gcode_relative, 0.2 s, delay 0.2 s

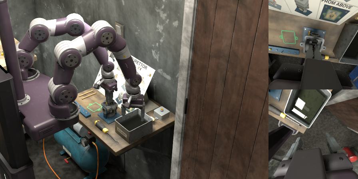R 372 -271 184, 1 0 -100, 70 -71 0, 79. L 424 0 116, 1 0 -100, -1 -100 0, 7. Base. Camera -500 -1341 1255, 53 64 -55, 77 -63 0

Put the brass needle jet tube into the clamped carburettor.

T2 G91 G1 X0.0 Y0.0 Z0.0 A0.0 B0.0 C0.0 S22.4
